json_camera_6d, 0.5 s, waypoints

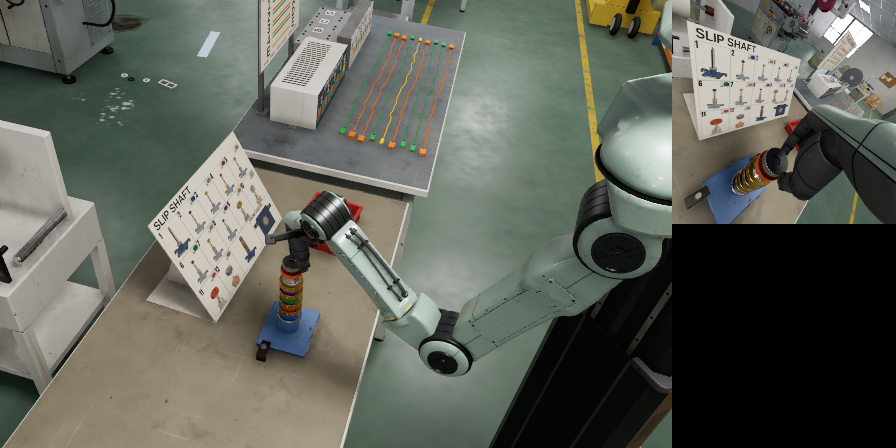R -86 77 1308, -9 75 66, -22 -66 72, 12, tips 8 34 146, 21 77 149, 8 54 76, -13 51 68. Base. Camera 1967, 8 -75 -66
{"arm": {"position": [-0.086, 0.077, 1.308], "rotation": [-0.970, 0.084, -0.227, -0.225, -0.659, 0.718], "gripper": 0.012, "thumb": [0.008, 0.034, 0.146], "index": [0.021, 0.077, 0.149], "middle": [0.008, 0.054, 0.076], "ring": [-0.013, 0.051, 0.068]}, "base": [0.000, 0.000, 0.000]}

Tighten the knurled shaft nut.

{"arm": {"position": [-0.094, 0.080, 1.300], "rotation": [-0.995, -0.021, -0.101, -0.061, -0.668, 0.741], "gripper": 0.000, "thumb": [0.021, 0.055, 0.141], "index": [0.025, 0.054, 0.142], "middle": [0.008, 0.053, 0.076], "ring": [-0.013, 0.051, 0.068]}, "base": [0.000, 0.000, 0.001]}
